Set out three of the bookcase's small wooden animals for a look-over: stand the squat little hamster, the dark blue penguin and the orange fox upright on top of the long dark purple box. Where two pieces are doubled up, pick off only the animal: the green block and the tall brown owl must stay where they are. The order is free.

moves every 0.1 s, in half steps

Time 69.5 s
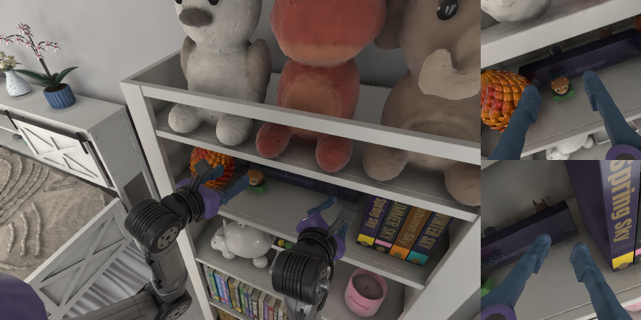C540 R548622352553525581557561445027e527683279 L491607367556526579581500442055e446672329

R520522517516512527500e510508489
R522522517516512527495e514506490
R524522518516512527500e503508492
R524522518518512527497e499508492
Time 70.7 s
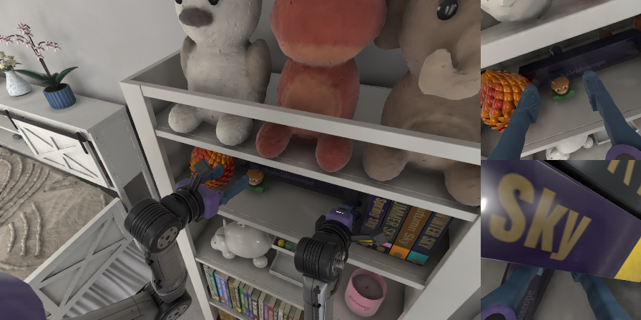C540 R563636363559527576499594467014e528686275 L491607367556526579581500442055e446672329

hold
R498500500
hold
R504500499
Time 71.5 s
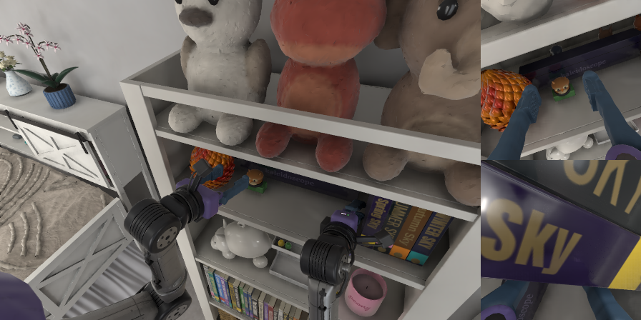C540 R565636362559527576499594467014e530686274 L491607367556526579581500442055e446672329

R526500486
R531500484
R528500486
R526500488
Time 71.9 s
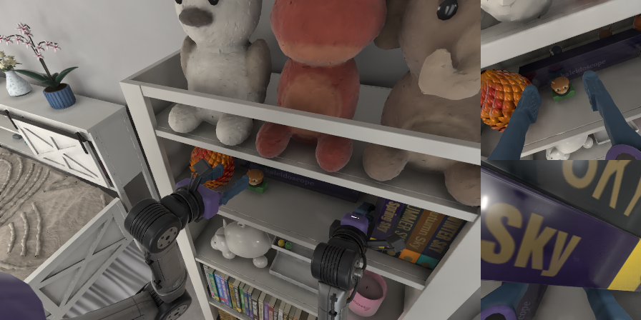C540 R570636360559527576499594467014e532687273 L491607367556526579581500442055e446672329

R524500487
R522500489
R520500491
hold
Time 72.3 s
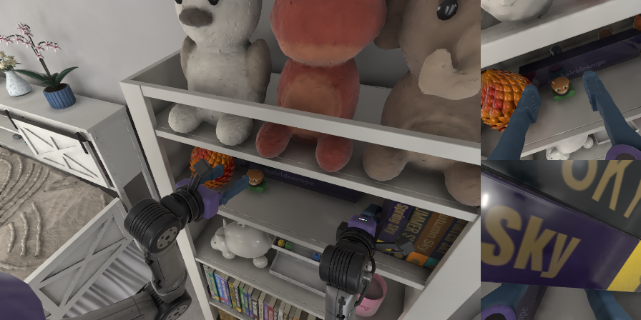C540 R573636358559527576499594467014e533687272 L491607367556526579581500442055e446672329

R509500495
hold
hold
R502496510502506502500
R500494526505508507500e492484523
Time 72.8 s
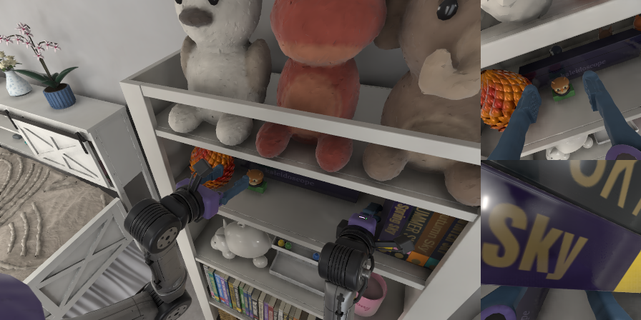C540 R573635360560527575496595468014e533686273 L491607366556526579581500442055e446672329

R496494540505506509500e492478527
R500492542504506511500e489474531
R505490547506504513500e491470533
R513490550506500515500e499468532
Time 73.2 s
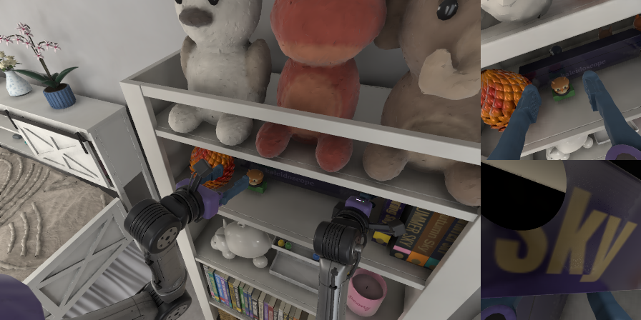C540 R574634370561530574487595473014e531681279 L491607366556526579581500442055e446672329

R514492544504496513500
R511494534504496511500
R508496517
hold
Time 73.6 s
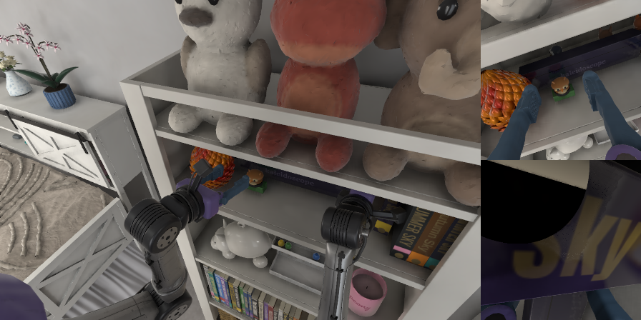C540 R576632376557531576481595475014e531676284 L491607366556526579581500442055e446672329

hold
R493500505
R484500510
R478500513
R474500512
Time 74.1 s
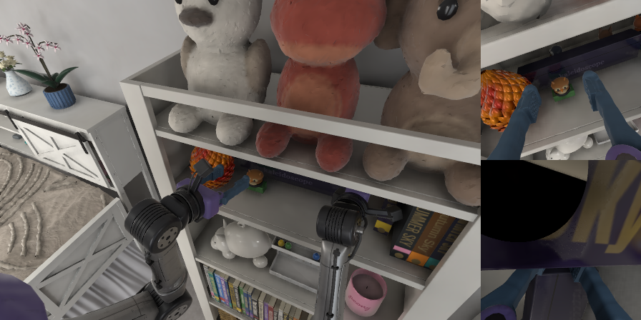C540 R573632378557532576481595475014e530675285 L491607366556526579581500442055e446672329

R472500512
R472500514e504494503
R476500513e514494500
R485500508e512496500
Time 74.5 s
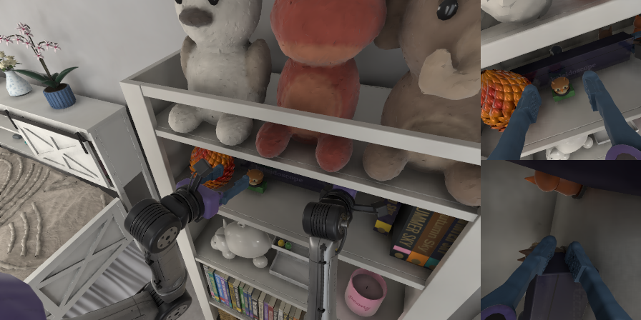C540 R567632381557531576481595475014e529674285 L491607366556526579581500442055e446672329

R491500505e506498501
hold
hold
hold
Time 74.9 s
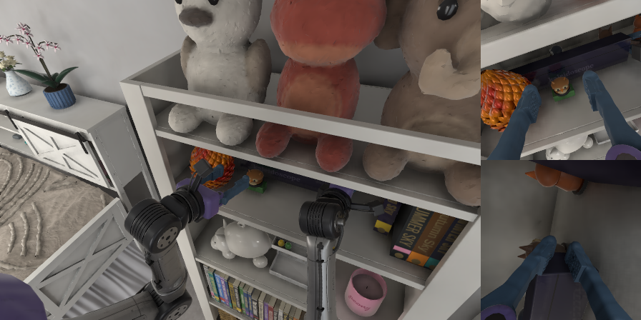C540 R566632381557531576481595475014e530674286 L491607366556526579581500442055e446672329

R511502483500506498500
R521504465500514498500
R529506454501520496500
R534506448499522496500
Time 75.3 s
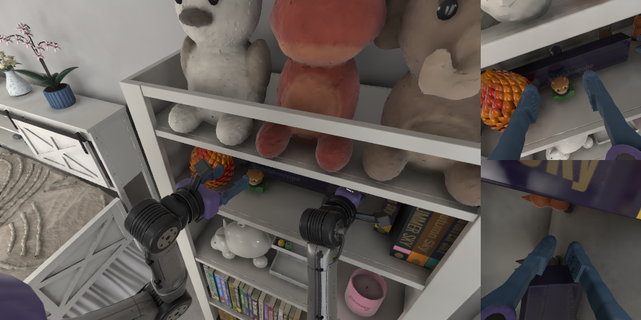C540 R571633373566530569481595477014e530677283 L491607366556526579581500442055e446672329

R529504456499518496500
R523504465498514498500
R518502476500508498500e511506492
R517502484500504500500
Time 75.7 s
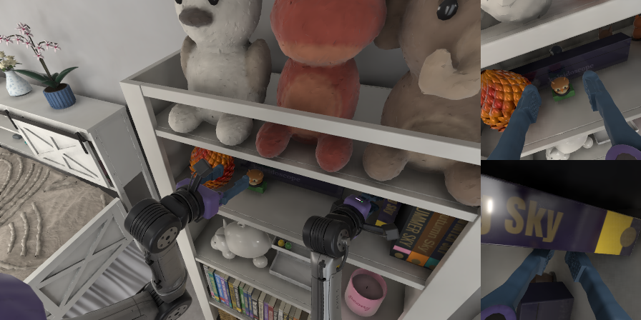C540 R576634366572529563481596478014e532679281 L491607366556526579581500442055e446672329

R514502490
R509500493
R506500489
R500500484
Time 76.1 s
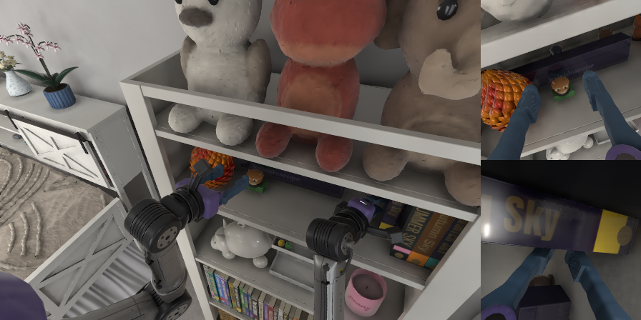C540 R577634364572529563480596478014e532680280 L491607367556526579581500442055e446672329

R495500479
R492498473
R489498468
R489500466
